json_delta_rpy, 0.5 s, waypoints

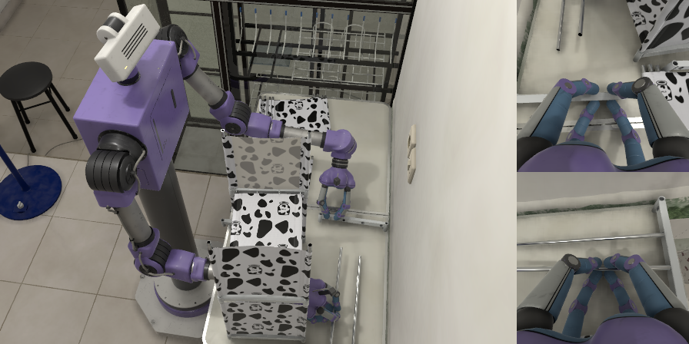R 675 -304 44, 66 5 -75, -54 -67 -52, 14, tips 0 -16 178, 16 0 178, -1 18 178, -17 2 178. L 630 71 41, -1 -71 -71, -72 -49 50, 28, tips 0 24 177, 23 0 177, -1 -23 177, -23 1 177. Camera 632 -1008 1743, -15 58 -80, 98 19 -4

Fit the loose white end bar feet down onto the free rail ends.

{"right": {"position": {"x": 0.0, "y": -0.7, "z": 3.6}, "rotation": {"roll": 2.0, "pitch": -0.2, "yaw": -0.1}, "grip": 0.00, "thumb": {"thumb_x": -1.0, "thumb_y": 6.5, "thumb_z": -3.6}, "index": {"index_x": -6.2, "index_y": 5.5, "index_z": -3.1}, "middle": {"middle_x": 5.6, "middle_y": -6.4, "middle_z": -3.3}, "ring": {"ring_x": 6.9, "ring_y": -6.1, "ring_z": -4.4}}, "left": {"position": {"x": 4.7, "y": -79.9, "z": -0.7}, "rotation": {"roll": 0.5, "pitch": 0.0, "yaw": -5.7}, "grip": 0.07, "thumb": {"thumb_x": 0.0, "thumb_y": -2.4, "thumb_z": -1.1}, "index": {"index_x": -4.6, "index_y": -1.0, "index_z": -1.4}, "middle": {"middle_x": 3.0, "middle_y": 2.7, "middle_z": -1.5}, "ring": {"ring_x": 2.8, "ring_y": 1.7, "ring_z": -1.3}}}
